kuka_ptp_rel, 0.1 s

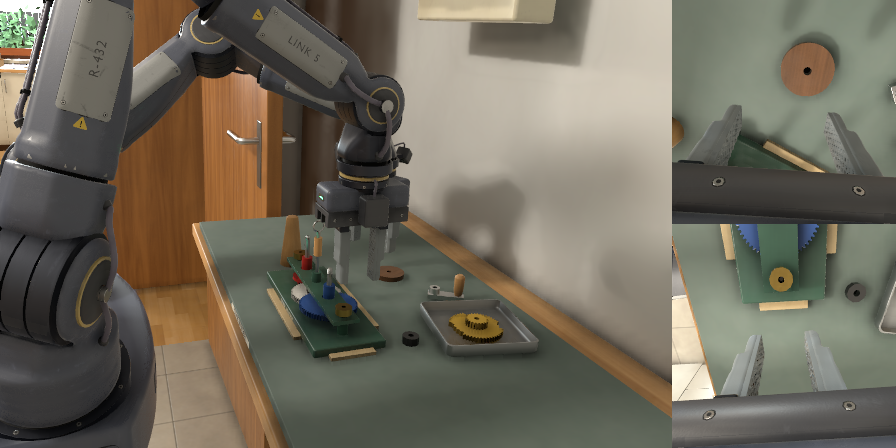R joints -58 36 -58 103 12 59 92, 434 -138 1024, 0 0 -100, 100 -4 0, 34. L joints -5 53 17 68 -35 71 -125, 583 99 969, -1 0 -100, 41 -91 0, 70. Torso joints 544. Base. Camera 106 -772 1330, 40 86 -32, 91 -40 5

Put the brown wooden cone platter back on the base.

R: PTP_REL {A1 1.29, A2 -1.16, A3 1.83, A4 0.28, A5 -1.76, A6 -0.33, A7 -6.16}
L: PTP_REL {A1 -0.21, A2 2.08, A3 -0.75, A4 -2.45, A5 0.28, A6 -0.26, A7 2.32}
